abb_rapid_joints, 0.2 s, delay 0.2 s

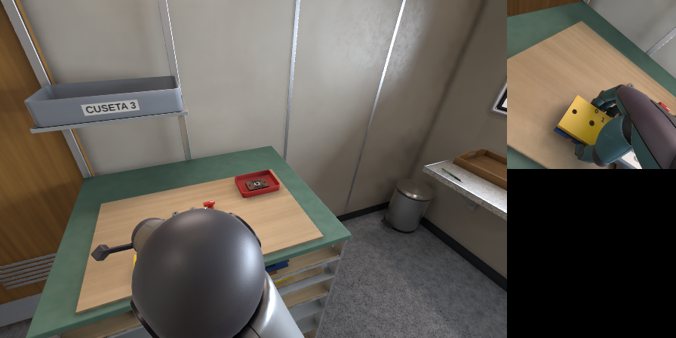R joints -54 25 -30 107 2 15 26, 526 242 32, 0 9 -100, 100 7 0, 54, tips 16 12 124, 21 81 126, 4 81 125, -13 80 121, -28 77 109. Torso joints 600. Base. Camera 26 125 625, 79 -29 -55, -34 -94 0
MoveAbsJ [-54.2,25.2,-30.3,106.5,1.8,15.3,26.5], vmax, fine, tool0;
g_MoveTo 53.6;
Set_thumb [15.6,12.3,124.4];
Set_index [21.1,81.1,125.7];
Set_middle [4.2,80.8,125.0];
Set_ring [-12.6,79.7,121.2];
Set_little [-27.9,77.2,109.3];
Set_torso [599.5];
Set_base [0.0,0.0,0.0];

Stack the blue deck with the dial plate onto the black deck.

MoveAbsJ [-55.9,21.0,-32.3,103.9,-0.1,21.8,26.8], vmax, fine, tool0;
g_MoveTo 39.0;
Set_thumb [15.8,25.1,123.2];
Set_index [21.0,73.1,125.2];
Set_middle [4.2,77.1,125.0];
Set_ring [-12.4,78.3,121.8];
Set_little [-27.8,77.5,109.4];
Set_base [0.1,0.0,0.0];
